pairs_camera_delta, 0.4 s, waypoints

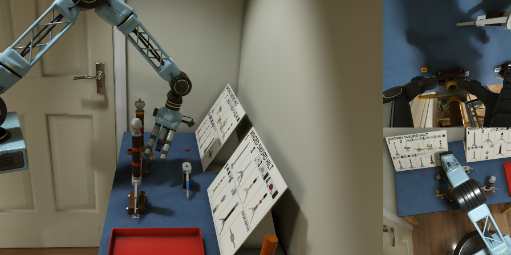R -128 80 1628, -30 89 33, -10 32 -94, 40, tips 0 -33 158, 30 124 157, 0 30 161, -30 124 157. Camera 791, 4 -93 -37

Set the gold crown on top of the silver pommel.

position x=-20 y=+8 z=+71 rotation rx=+1.6 ry=-27.6 rz=-12.0 grip=-1 thumb thumb_x=+0 thumb_y=+0 thumb_z=+0 middle middle_x=+0 middle_y=+0 middle_z=+0 ring ring_x=+0 ring_y=-1 ring_z=+0
